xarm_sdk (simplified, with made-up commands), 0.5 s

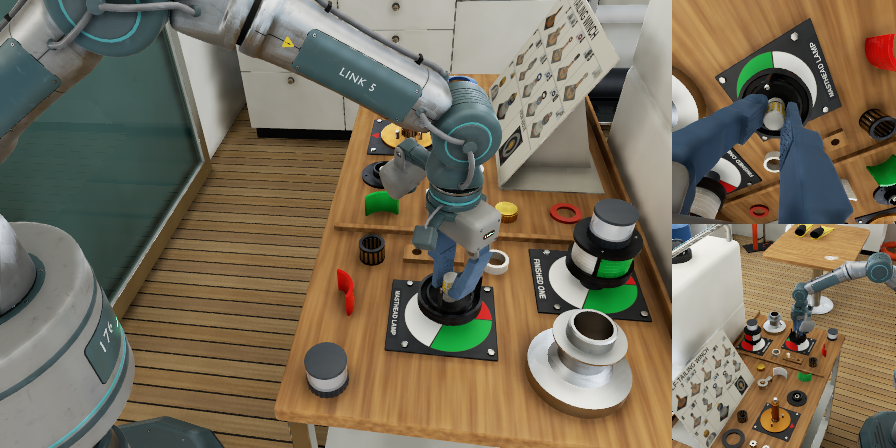R 689 -125 80, -1 1 -100, -42 91 2, 19. Camera 473 -624 634, 10 76 -64, 98 -19 -7
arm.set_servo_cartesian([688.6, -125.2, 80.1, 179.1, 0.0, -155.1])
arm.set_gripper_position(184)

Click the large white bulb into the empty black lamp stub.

arm.set_servo_cartesian([689.8, -125.3, 76.9, 178.5, -0.4, -155.0])
arm.set_gripper_position(89)
